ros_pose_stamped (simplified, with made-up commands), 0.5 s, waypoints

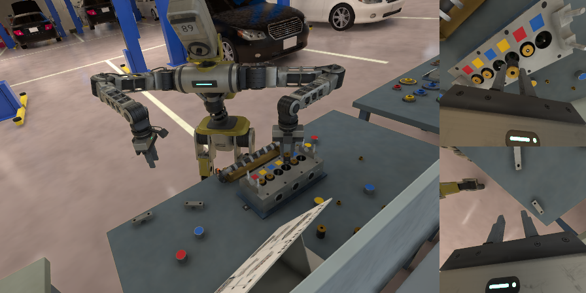R 456 -116 221, 0 0 -100, 97 24 0, 35. L 271 368 159, 1 0 -100, -9 100 0, 26. Base. Camera 1043 408 758, -76 -31 -57, -29 95 -14
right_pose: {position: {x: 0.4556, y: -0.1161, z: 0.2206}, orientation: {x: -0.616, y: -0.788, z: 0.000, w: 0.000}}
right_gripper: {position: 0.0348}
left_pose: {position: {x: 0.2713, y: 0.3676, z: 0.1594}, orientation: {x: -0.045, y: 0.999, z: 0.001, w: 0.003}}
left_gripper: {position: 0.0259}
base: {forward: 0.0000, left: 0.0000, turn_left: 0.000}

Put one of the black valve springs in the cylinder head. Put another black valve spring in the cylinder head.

right_pose: {position: {x: 0.4556, y: -0.1161, z: 0.2207}, orientation: {x: -0.616, y: -0.788, z: 0.000, w: 0.000}}
left_pose: {position: {x: 0.2698, y: 0.3657, z: 0.1444}, orientation: {x: -0.044, y: 0.999, z: -0.001, w: 0.002}}
left_gripper: {position: 0.0161}
